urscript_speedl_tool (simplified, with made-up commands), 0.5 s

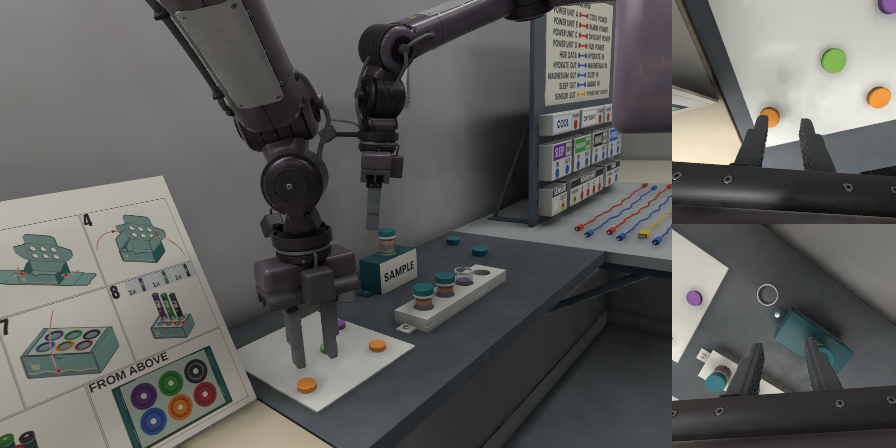R 48 188 798, -13 99 1, 10 0 99, 40. L -50 278 514, 0 100 0, 90 0 43, 31. Base. Camera 324, -2 23 97, 100 9 0

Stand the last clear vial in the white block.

right: speedl(in_tool([0.078, -0.039, 0.148, 0.05, 0.08, -0.29]), a=5)
right: rq_move(162)
left: speedl(in_tool([-0.009, -0.031, 0.020, 0.00, 0.00, 0.00]), a=5)
left: rq_move(183)
set_base([0.000, 0.000, 0.000])
